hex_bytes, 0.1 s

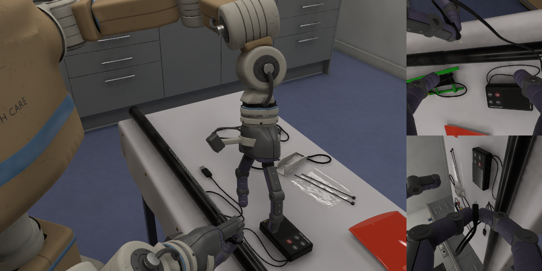R 40 464 404, 52 51 68, -51 83 -23, 0, tips 0 -8 145, 0 10 146. L 84 452 459, 0 93 -36, -36 33 87, 87, tips 0 54 147, 0 -49 148. Camera 598, -1 55 84, 100 2 0

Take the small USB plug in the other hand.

80380A7FF8327CE8CCFFF8008008008008008007DD81F7F47E27DB88C2D0800800800800800800
